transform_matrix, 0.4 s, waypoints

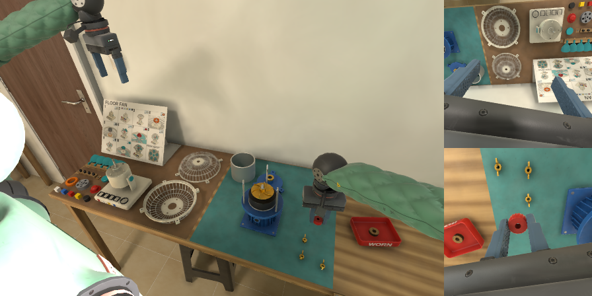R 644 -298 918, 0 0 -100, -36 93 0, 27. L 516 348 1334, 0 0 -100, 8 100 0, 110. Base. Camera 107 -363 1571, 64 49 -59, 56 -82 -8
right matrix: -0.933 -0.361 0.005 0.644 -0.361 0.933 0.000 -0.298 -0.004 -0.002 -1.000 0.918; gripper: 0.027
left matrix: -0.997 0.076 0.002 0.516 0.076 0.997 -0.001 0.348 -0.002 -0.001 -1.000 1.334; gripper: 0.110
base: 0.000 0.000 0.000

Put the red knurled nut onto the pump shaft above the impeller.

right matrix: -0.814 -0.581 0.002 0.650 -0.581 0.814 0.006 -0.197 -0.005 0.003 -1.000 1.022; gripper: 0.015
left matrix: -0.997 0.076 0.002 0.516 0.076 0.997 -0.003 0.349 -0.002 -0.002 -1.000 1.334
